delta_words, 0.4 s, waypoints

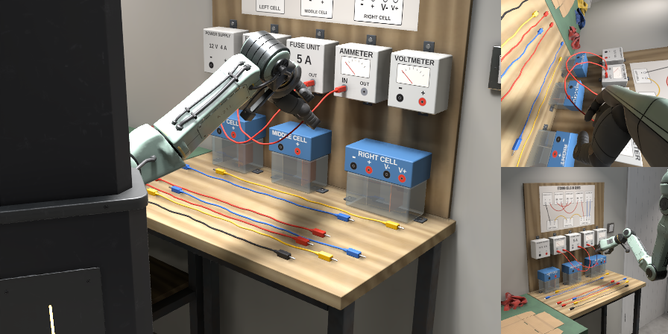R 123 368 1347, 66 70 28, -33 -6 94, 12, tips 22 34 129, 23 78 131, 8 52 89, -13 48 79. Base. Camera 592, 0 33 94, 100 0 0

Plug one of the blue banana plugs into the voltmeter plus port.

R right 40 down 95 near 103 tipnear 1 cw 23 open 1t500500500i501500500m500500500r500500500 B500500500
